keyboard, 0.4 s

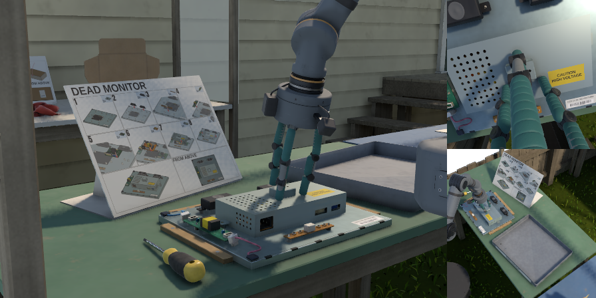R 122 284 1031, -14 97 18, 41 -11 90, 57. Base. Camera 362, 0 20 98, 100 0 0

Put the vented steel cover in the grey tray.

> x23
